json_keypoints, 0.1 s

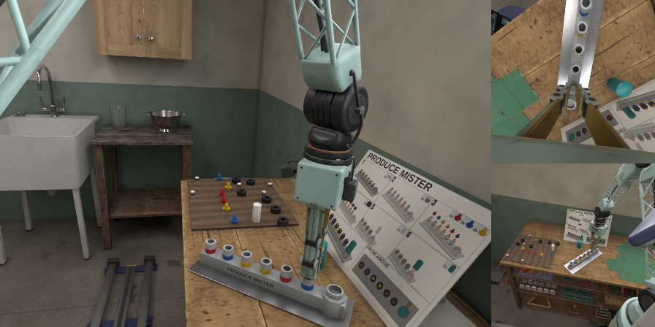R 648 -82 956, 0 0 -100, 96 27 0, 15. Base. Camera 114 -346 1374, 71 62 -33, 67 -74 6
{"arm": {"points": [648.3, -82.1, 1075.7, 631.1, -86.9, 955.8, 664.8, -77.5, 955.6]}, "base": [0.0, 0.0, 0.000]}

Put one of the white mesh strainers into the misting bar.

{"arm": {"points": [648.3, -82.1, 1071.7, 623.9, -89.0, 951.8, 672.0, -75.4, 951.6]}}
